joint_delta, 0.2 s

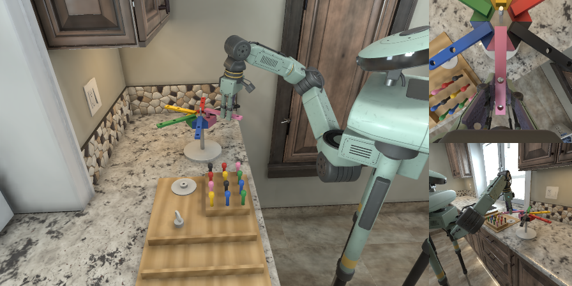R joints 54 119 -56 99 120 -109 57, 638 46 219, 14 1 -99, 6 -100 0, 19. Torso joints 602. Base. Camera 146 832 654, 49 -70 -52, -82 -57 -2

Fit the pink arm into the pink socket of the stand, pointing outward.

R504493499510496504502491
